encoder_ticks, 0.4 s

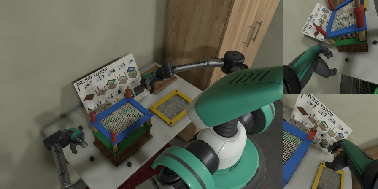R joints 91 53 -88 116 53 -77 72, 512 -155 240, 2 1 -100, 99 -10 2, 35, tips 15 22 124, 24 72 125, 6 72 125, -10 41 66, -21 39 59. L joints 57 69 -53 93 100 -63 -40, 507 308 192, 0 1 -100, -58 82 0, 46, tips 15 -16 124, 24 -77 125, 6 -77 125, -10 -40 65, -21 -39 59. Torso joints 312. Base. Camera -112 528 1139, 49 -50 -71, -70 -71 2
3083,2656,1045,3366,2651,1175,2873,35,15,22,124,24,72,125,6,72,125,-10,41,66,-21,39,59,2692,2831,1448,3110,3184,1329,1595,46,15,-16,124,24,-77,125,6,-77,125,-10,-40,65,-21,-39,59,312,0,0,2048

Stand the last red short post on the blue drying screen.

3044,2746,1049,3284,2641,1242,2823,35,15,22,124,24,71,125,6,72,125,-10,41,65,-21,39,59,2692,2830,1448,3109,3183,1329,1595,46,15,-16,124,24,-77,125,6,-77,125,-10,-40,65,-21,-39,58,312,0,0,2048
